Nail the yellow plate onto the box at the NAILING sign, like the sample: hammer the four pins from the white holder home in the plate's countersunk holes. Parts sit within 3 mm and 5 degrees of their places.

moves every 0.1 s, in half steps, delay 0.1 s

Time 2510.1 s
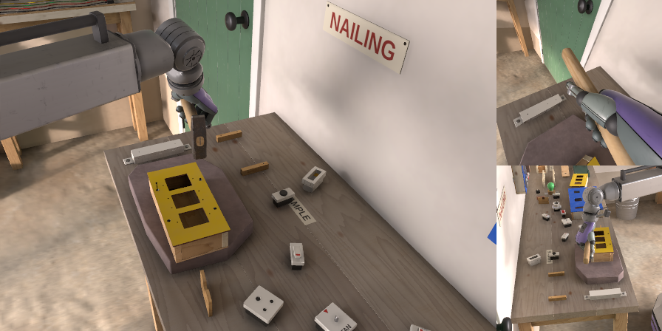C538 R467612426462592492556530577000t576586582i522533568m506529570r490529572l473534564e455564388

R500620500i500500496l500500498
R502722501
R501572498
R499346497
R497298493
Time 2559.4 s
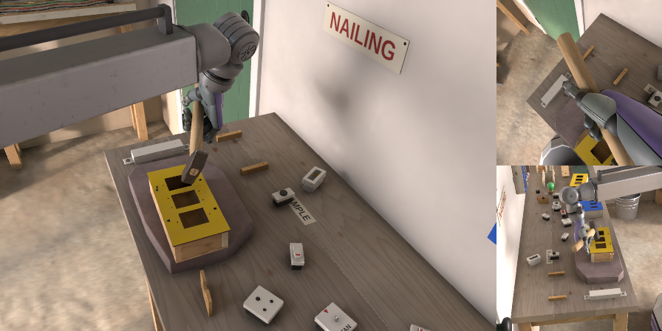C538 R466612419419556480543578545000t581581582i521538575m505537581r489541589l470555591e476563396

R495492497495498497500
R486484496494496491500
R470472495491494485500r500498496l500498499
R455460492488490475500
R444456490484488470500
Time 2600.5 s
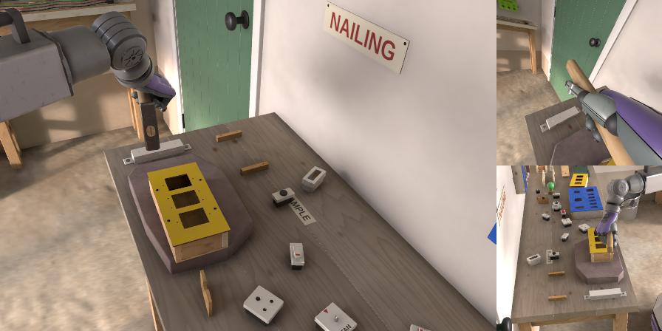C538 R448608424469595507550510586000t578586581i522533567m506528568r488529564l473527548e435560376

R501702498
R499662497
R499444497
R499296494
R496346492
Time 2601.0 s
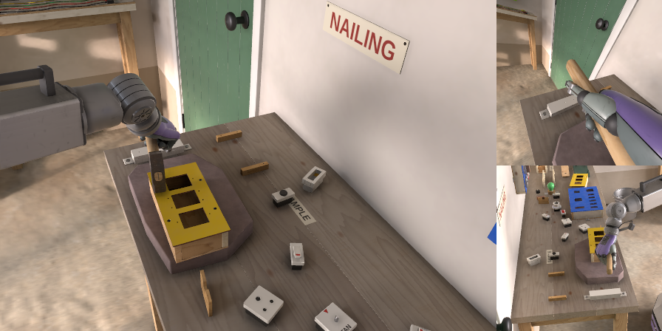C538 R448627425469595507550510586000t578586581i522533568m506528569r488529565l473527548e436575376

R498522496
R502700501
R501666498
R501446496
R499298494
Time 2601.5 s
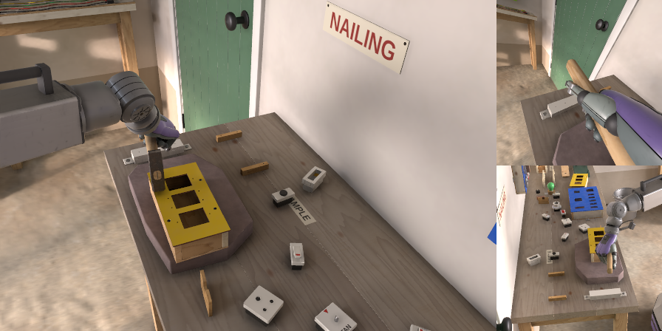C538 R448635424468595506549511586000t577586581i522533567m506528568r488529563l473527548e436581377

R497346493r501500495
hold
R500494500
Rr500500496
hold
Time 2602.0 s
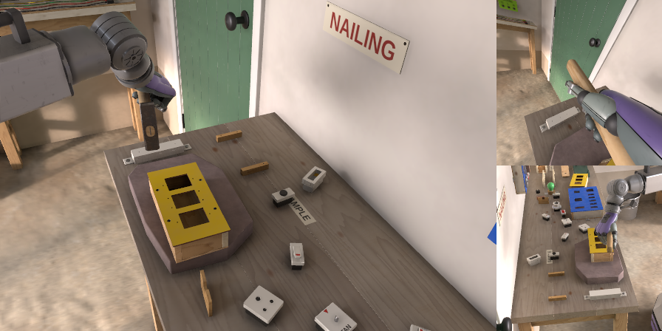C538 R448608424469595507550510586000t577586581i522533568m506528568r489529564l473527548e435560376

hold
hold
R496496488497494498500
R494496477497488498500
R489496459497478498500
R485496447496472499500
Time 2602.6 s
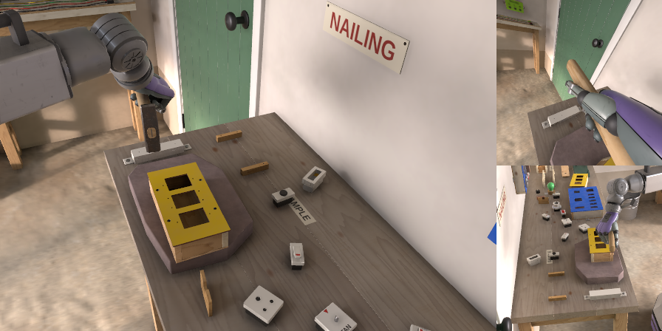C538 R447608421469595505545510589000t577586581i522533568m506528568r488529564l473527548e435560375

R481496437497466501500
R481496435497464501500
R481496435497464498500
R481496435497464498500
R481496435497464498500
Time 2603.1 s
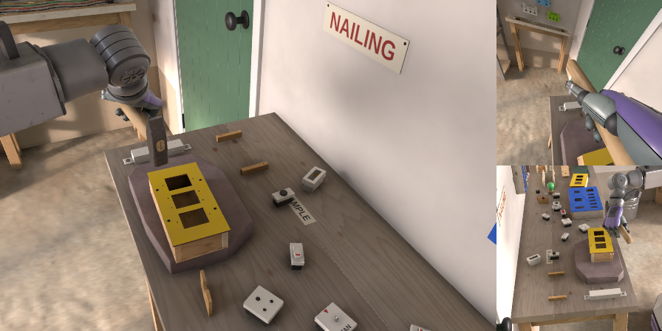C538 R442609406469595496518510598000t577586581i522533568m506528568r488529564l473527548e437560364

R481496435496464499500
R481496435496464499500
R483496439497466498500
R484496451497472498500
R489496466497482498500
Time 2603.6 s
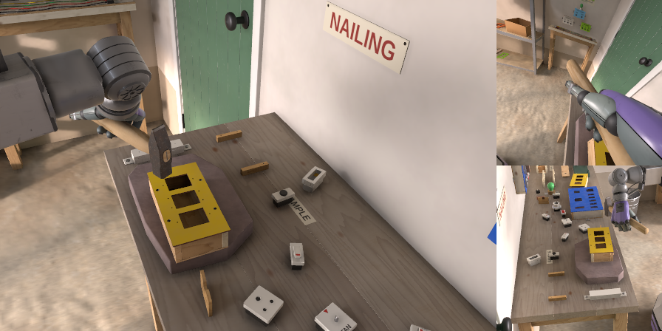C538 R438609391472595487489510599000t577586581i522533568m506528568r488529564l473527548e438560355

R495496482498490499500
R498496492498496499500
hold
hold
hold
hold
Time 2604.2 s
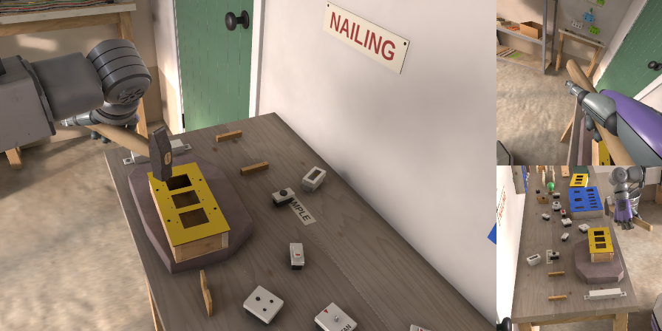C538 R437609388472595485483510598000t577586581i522533568m506528568r488529564l473527548e439560353

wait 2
R506498499500500493500
R507500500501502491500
R506498499
R501518498501500496500
R503622499
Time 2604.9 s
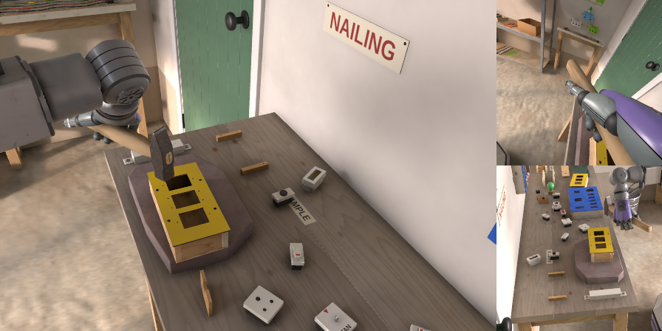C538 R438609388475596486484510598000t577586581i522533568m506528568r488529564l473527548e439560353

R501722498
R499608497
R499378497
R498290496m500500495r500500496
R496370495
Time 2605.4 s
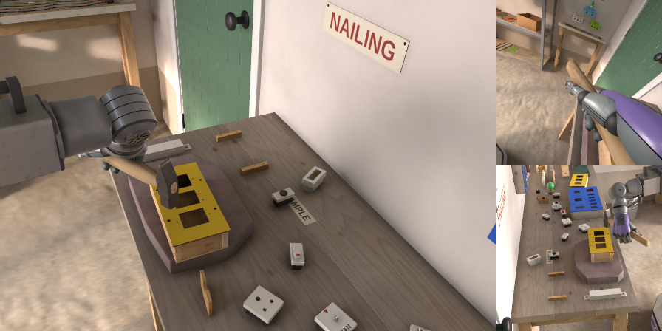C538 R438618389475596487483509598000t577586581i522533568m506529568r489529563l473527548e439573353

R498542499
R503696499
R501678498
R499470497
R499300497
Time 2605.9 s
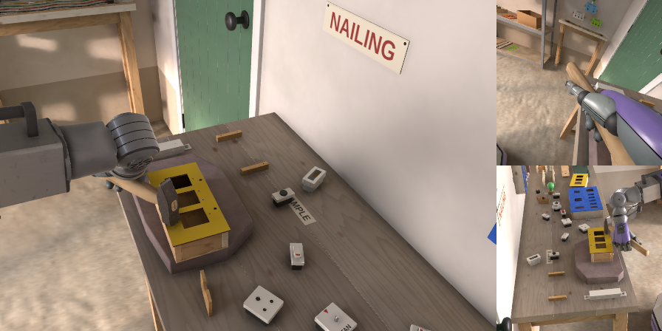C538 R438636389475596486483510598000t577586581i522533568m506528567r488528562l473527548e439582354

R497328493
R498470496
R500640500
R501716498
R499564497
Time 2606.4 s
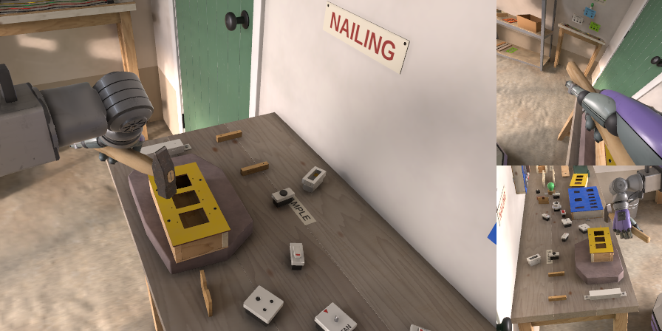C538 R438627388475596486483510598000t577586581i522533568m506528568r488528562l473527548e439569353

R501344498
R498296496r500500496
R499382494m500500493
hold
R501494498
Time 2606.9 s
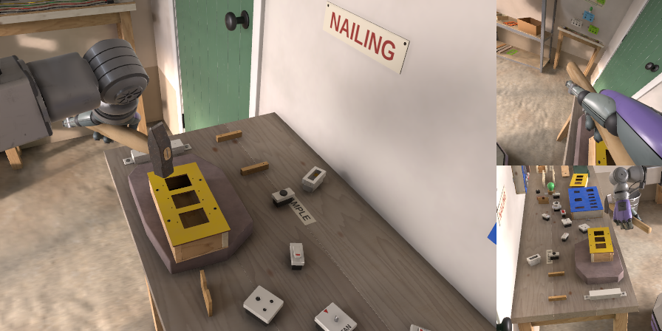C538 R438609388476596486483510598000t577586581i522533568m506528567r488528562l473527548e438560353

hold
hold
hold
R498496499501500498500
R497496501503498499500
R497496501503498502500
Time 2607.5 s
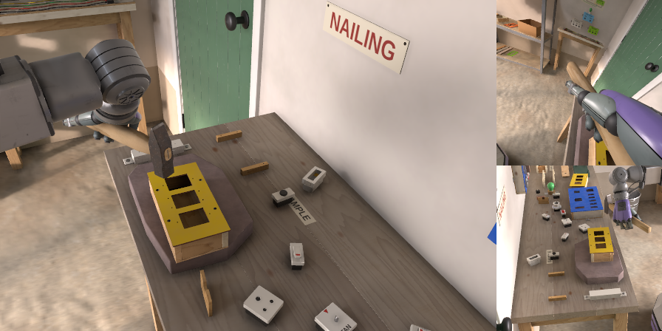C538 R438609389475596487483509598000t577586581i522533568m506528567r488528562l473527548e439560353

R498496499503498502500
hold
R499516497501500498500
R501622498
R501722498
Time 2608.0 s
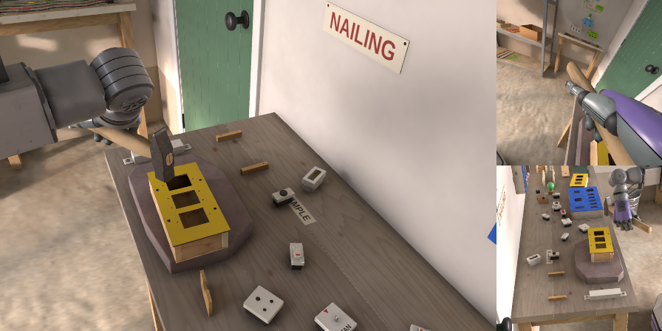C538 R438612389473596490482505598000t577586581i522533568m506528567r488528562l473527548e440562352

R499614497
R501382498
R498292496r500501496
R496370495
R499544497
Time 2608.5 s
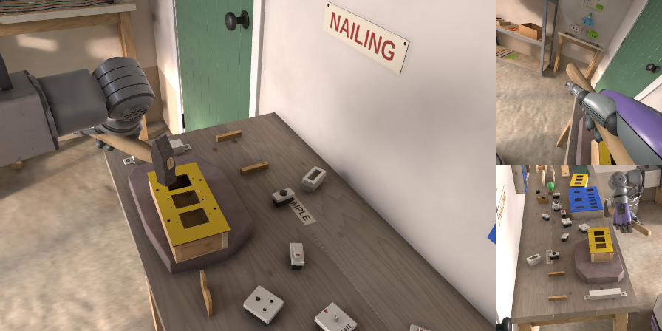C538 R438610389473596490482505598000t577586581i522533568m506528567r488528561l473527548e440564352

R503694499
R501680498
R499474497
R499302497
R496324495r501500495
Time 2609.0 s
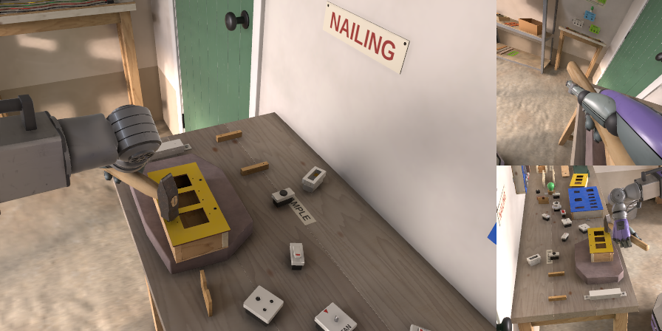C538 R438624389472596490482505598000t577587581i522533568m506528568r488528561l473527548e440579353

R498432496
R499490497
hold
hold
hold
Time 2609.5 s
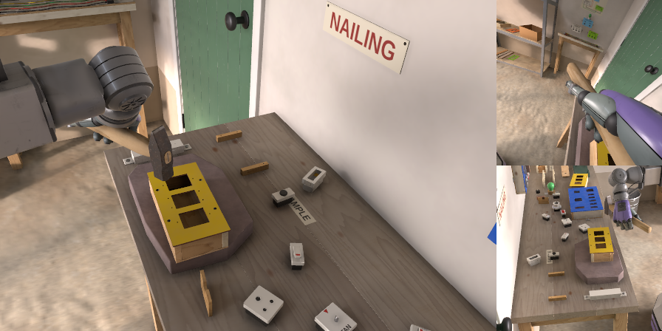C538 R437609389473596490482505598000t577586581i522533568m506527567r488528561l473527548e439561352

hold
R506496506494506498500
R513494513489512502500
R522492524482518505500
R528490530478524507500
R530488534476528508500
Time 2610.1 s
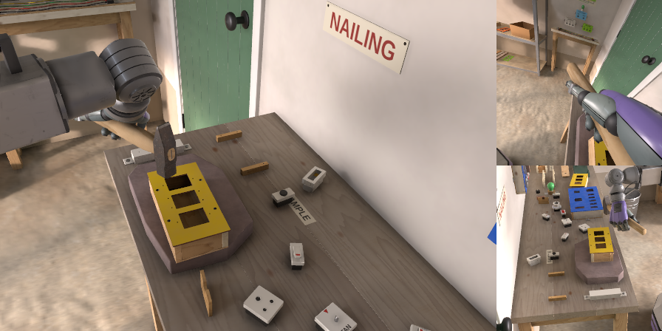C538 R440609392468593485491513599000t577586581i522533568m506527567r488528561l473527548e442561356

R528490533476528508500
R531490533476528508500
R531490533476528508500
R531490533477528509500
R530492531477528509500
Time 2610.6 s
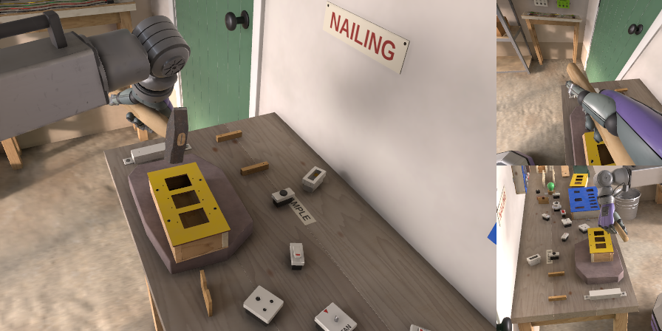C538 R448607401454585476512533594000t577586581i522533568m506527567r488528561l473527548e450558368

R531494530476528508500
R531494525476528508500
R532498524476526508500
R532500521476526508500
R532502521476528508500
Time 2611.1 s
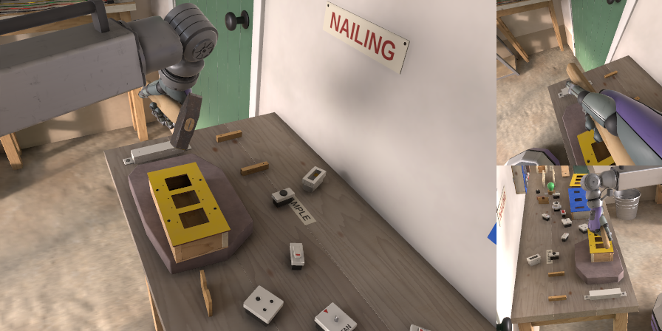C538 R455606408440575473528552581000t577586581i522533568m506527567r488528561l473527548e460557379

R532502521476528508500
R530502520476528508500
R530504520475528510500
R531504518475528510500
R531504518477526509500
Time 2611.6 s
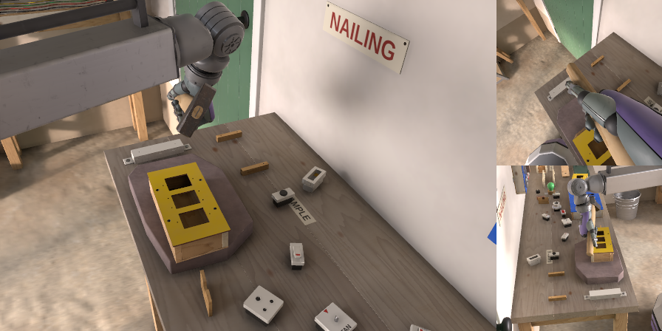C538 R463608414426563475540570560000t577586581i522533568m506528567r488528561l473527548e470558389

R526502515481522507500
R518500509485516505500
R509498504490510501500
hold
hold
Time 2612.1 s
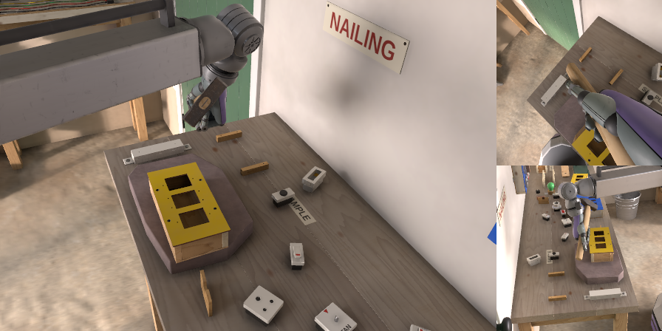C538 R467609417420556480543578544000t577586581i522533568m505528567r488528561l473527548e478560395

R499494497
hold
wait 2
Ri499498497m500502509r500501509l504500508
Rm501502510
R499496497498500499500m501502510r500501509l504501508
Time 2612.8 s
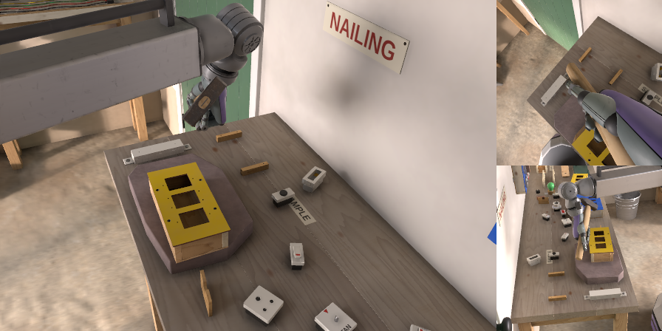C538 R467608417420556480543578545000t577586581i522533568m505528568r488528562l474527549e478560395

Ri500499495m501503509r500503509l503501508
Rt487509500m500501506r500502508l503502508
Ri500499494m500499504r501501506l502502508
Rt486509500m499498503r501499504l501503508
hold
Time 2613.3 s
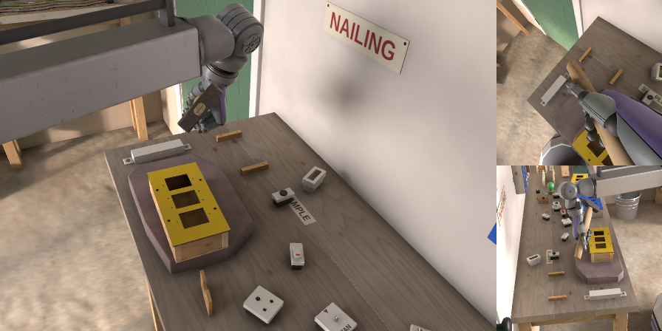C538 R467608417420556480543578545000t578586580i522533569m506530582r489530576l480529562e478560395

hold
Rm500504508r502501506l499498502
Rm500504509l499498502
Rr501501506l499499503
Rm500502505r500501505l499500504
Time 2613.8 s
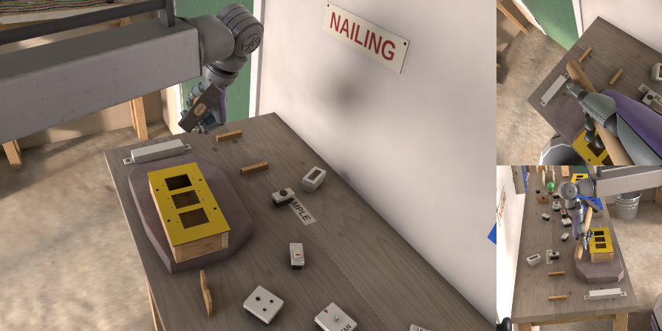C538 R467608417420556480543578545000t577586581i522533569m506532590r491530583l479529569e478560395

Rm500501505r500501505
Rr500501504l500500503
Rm500501504r500501504l500500503
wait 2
Rm500501504r500500504l500500503
hold
Rm500501504r500501504l500500503
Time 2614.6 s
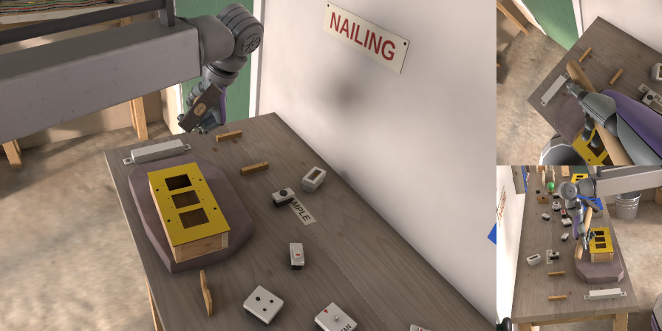C538 R467608417420556480543578545000t577586581i522533569m506534599r491532592l479529576e478560395

Rr500501504l499500503
Rr499502504l499500503
Rr499502504l499500503
Rr500502504l500501503
hold
hold
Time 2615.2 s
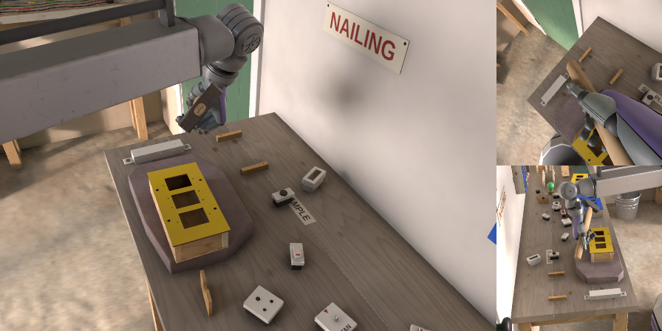C538 R467608417420556480543578545000t577586581i522533569m506535603r490535600l478530582e478560395

Rt514487498r500501502l500501503
Rt502496497
Rt502496496l499500503
Rt502496495l499500503
Rt502495494
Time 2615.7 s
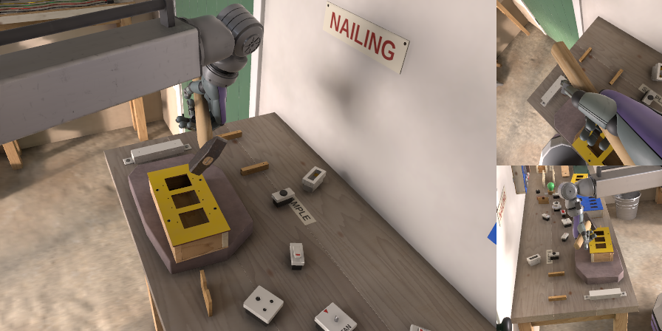C538 R467609417420556480543578545000t583578579i522532567m506535603r491536603l477533588e478560395

Rt504494494l500496499
Rt507491495i500500497
hold
hold
hold
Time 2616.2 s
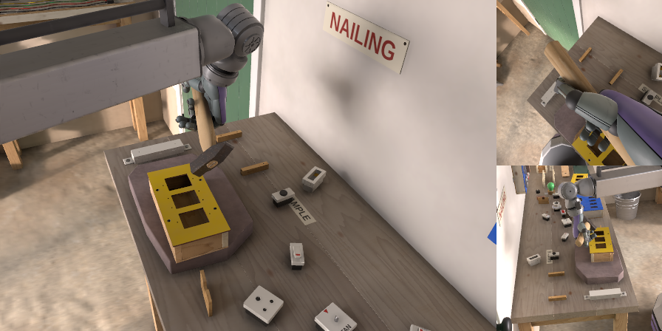C538 R467608417420556480543578545000t592566573i522531567m506535603r491536603l477532591e478560395

Rt511491499l498503503
Rt512488499l498503504
Rt509491499l498503504
Rt500501501
Rt502498499l500498500
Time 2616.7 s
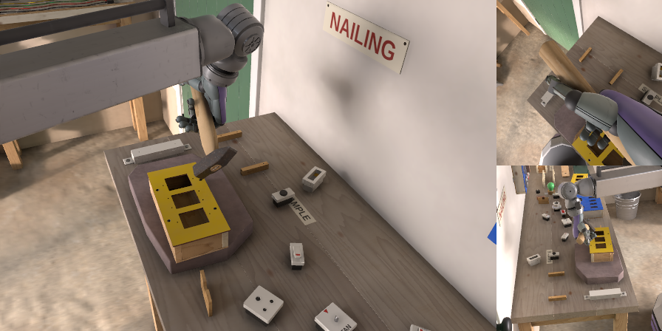C538 R467608417420556480543578545000t603555572i522531567m506535603r491536603l475538596e478560395

Rl501496499
hold
Rl500497497
Rt483523506i500507512m499502478r498513492l495513499
Rt460543508r498509487l494526497
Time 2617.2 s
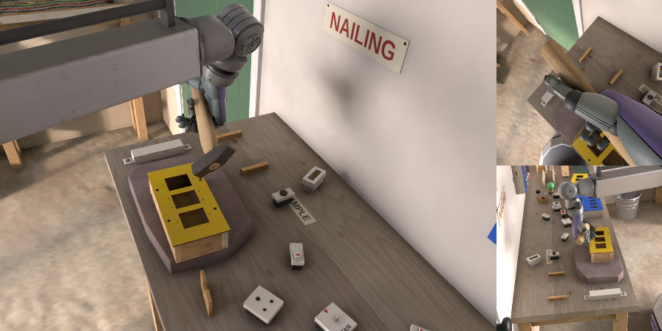C538 R467608417420556480543578545000t605553572i522531567m506535603r491536603l475537596e478560395

Rr499505487
Rt471526502r500493485
Ri500501501m500501501r500500499l500498499
Rm500501500r500500499l500497499
Ri500500499m500500499r500499498
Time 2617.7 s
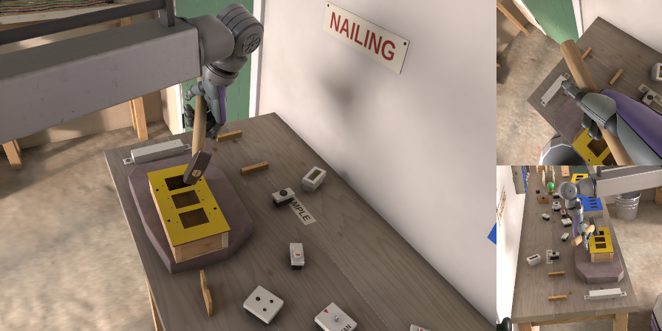C538 R467608417420556480543578545000t583580582i522539580m505538584r489544592l470560594e478560395

Ri500500498m500500498r500498498l501497498
Rm500499497r500498497
Ri500500497r500498497l501497498
Ri500499496m500499495l500497498
Ri500499496m500499495
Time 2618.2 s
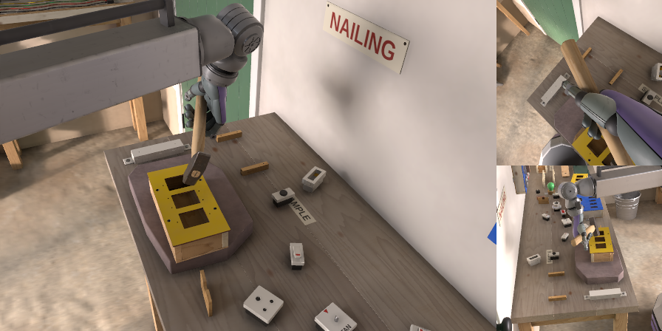C538 R467608417420556480543578545000t582581582i522540578m505538584r489544592l470558593e478560395

Ri500499496r500498497
Ri500499496m500499495r500498497
hold
Rr500498497
Ri500499496
Rr500498497
hold
Rm500499495
Ri500499496r500498497
R501496498
R512490496502504497500
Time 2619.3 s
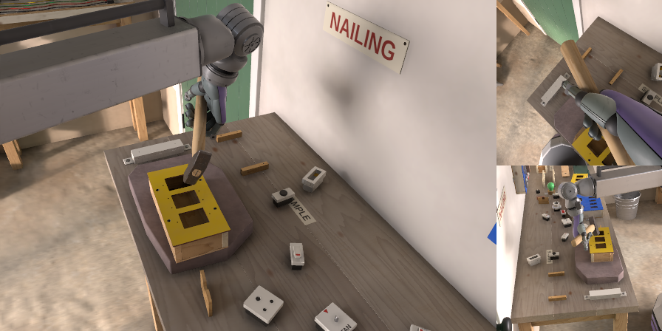C538 R467608417420556480543578545000t582581582i522539576m505537582r489543591l470556592e478560395

R526484493507510493500
R545476489513518487500r500498497
R559472486518524480500
R565470485521526478500
R568468485521526478500
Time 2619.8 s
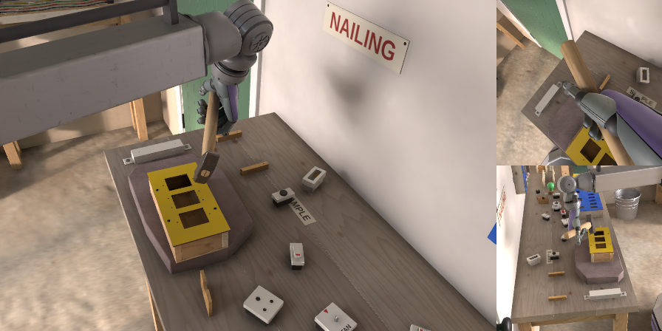C538 R476605417422563494553571546000t582581582i522539575m505537582r489542591l470556592e481556388

R566468486523526479500m500499495
R568468485523528479500i500499496l500498499
R566468486523528479500r500498497
R566468486521528478500
R565470488521528478500l501498499
